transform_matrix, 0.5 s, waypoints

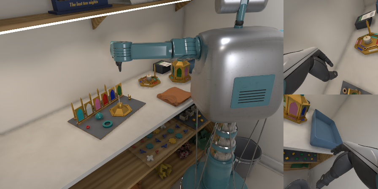R 399 -253 142, 0 0 -100, 100 0 0, 96, tips 15 -12 123, 21 106 124, 4 106 125. L 437 591 201, 5 0 -100, -99 -16 -5, 10, tips 15 -30 124, 15 -65 125, 6 -44 74. Base. Camera -878 512 733, 87 -4 -50, -8 -100 -6
right matrix: -0.001 1.000 0.000 0.399 1.000 0.001 0.000 -0.253 0.000 0.000 -1.000 0.142; gripper: 0.096; thumb: 0.015 -0.012 0.123; index: 0.021 0.106 0.124; middle: 0.004 0.106 0.125
left matrix: 0.160 -0.986 0.052 0.437 -0.987 -0.160 0.002 0.591 0.006 -0.052 -0.999 0.201; gripper: 0.010; thumb: 0.015 -0.030 0.124; index: 0.015 -0.065 0.125; middle: 0.006 -0.044 0.074
base: 0.000 0.000 0.000

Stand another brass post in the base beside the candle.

right matrix: 0.000 1.000 0.000 0.399 1.000 0.000 0.000 -0.253 0.000 0.000 -1.000 0.142
left matrix: 0.299 -0.953 0.052 0.363 -0.954 -0.299 0.011 0.695 0.005 -0.053 -0.999 0.173; thumb: 0.015 -0.029 0.124; middle: 0.007 -0.044 0.074
